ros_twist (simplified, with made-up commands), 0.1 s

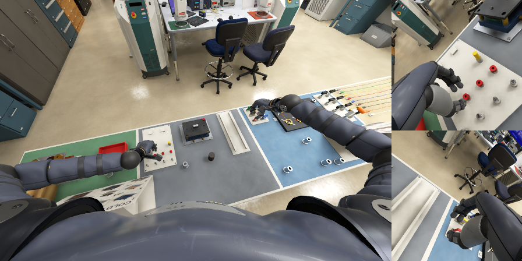R 576 -337 152, 0 0 -100, 97 24 0, 25, tips 15 27 125, 24 67 126, 6 66 125, -10 40 66, -22 39 60. L 389 233 54, 0 0 -100, -100 2 0, 20, tips 15 -29 125, 24 -64 125, 7 -65 125, -10 -40 66, -21 -39 59. Base. Head 0 59. Camera 118 0 734, 52 0 -85, -1 -100 0

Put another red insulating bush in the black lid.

right_twist: {linear: {x: 0.000, y: 0.000, z: 0.000}, angular: {x: 0.00, y: 0.00, z: 0.00}}
right_gripper: {position: 0.025}
right_thumb: {thumb_x: 0.000, thumb_y: 0.000, thumb_z: 0.000}
right_index: {index_x: 0.000, index_y: 0.000, index_z: 0.000}
right_middle: {middle_x: 0.000, middle_y: 0.000, middle_z: 0.000}
right_ring: {ring_x: 0.000, ring_y: 0.000, ring_z: 0.000}
right_little: {little_x: 0.000, little_y: 0.000, little_z: 0.000}
left_twist: {linear: {x: 0.000, y: 0.004, z: -0.031}, angular: {x: 0.00, y: 0.00, z: 0.00}}
left_gripper: {position: 0.021}
left_thumb: {thumb_x: 0.000, thumb_y: 0.000, thumb_z: 0.000}
left_index: {index_x: 0.000, index_y: 0.000, index_z: 0.000}
left_middle: {middle_x: 0.000, middle_y: 0.000, middle_z: 0.000}
left_ring: {ring_x: 0.000, ring_y: 0.000, ring_z: 0.000}
left_little: {little_x: 0.000, little_y: 0.000, little_z: 0.000}
cmd_vel: {linear: {x: 0.000, y: 0.000}, angular: {z: 0.00}}
head: {pan: 0.00, tilt: 0.00}
